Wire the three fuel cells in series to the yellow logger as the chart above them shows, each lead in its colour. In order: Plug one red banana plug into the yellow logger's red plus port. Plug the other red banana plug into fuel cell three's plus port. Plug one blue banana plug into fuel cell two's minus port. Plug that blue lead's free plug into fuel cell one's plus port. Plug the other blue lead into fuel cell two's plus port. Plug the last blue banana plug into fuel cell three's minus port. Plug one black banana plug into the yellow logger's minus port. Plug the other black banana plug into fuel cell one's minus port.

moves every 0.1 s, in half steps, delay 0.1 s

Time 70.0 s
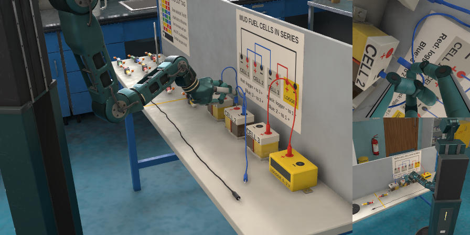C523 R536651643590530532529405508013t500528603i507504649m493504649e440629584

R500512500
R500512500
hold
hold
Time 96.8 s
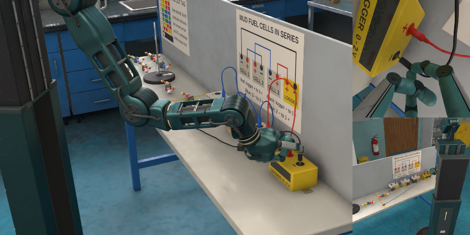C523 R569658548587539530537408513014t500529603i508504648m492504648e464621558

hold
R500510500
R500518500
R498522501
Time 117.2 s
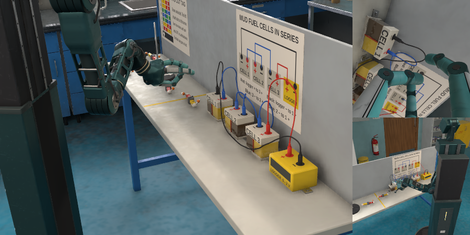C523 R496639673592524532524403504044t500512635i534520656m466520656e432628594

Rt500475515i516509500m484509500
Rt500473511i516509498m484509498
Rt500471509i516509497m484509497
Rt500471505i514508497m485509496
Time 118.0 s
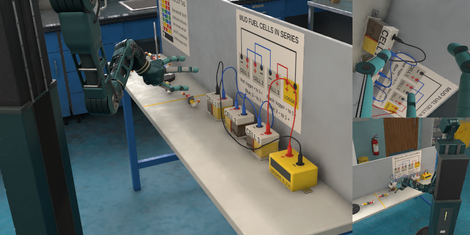C523 R496639673592524532524403504125t500445660i568539654m431540653e432628594

Rt500477493
Rt500483494
Rt500491497
Rt500499499
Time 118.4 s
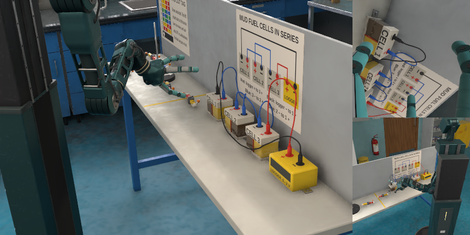C523 R496639673592524532524403504148t500417653i573542653m428542653e432628594

hold
hold
hold
hold
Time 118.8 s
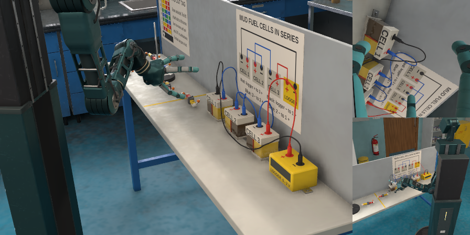C523 R496639673592524532524403504148t500416652i573542653m427542652e432628594

hold
hold
hold
hold
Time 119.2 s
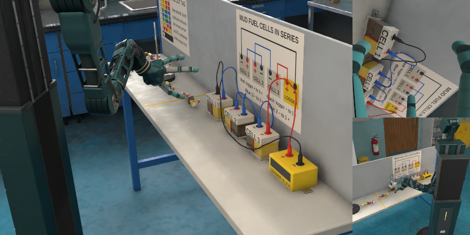C523 R496639673592524532524403504148t500416652i573542653m427542652e432628594

done
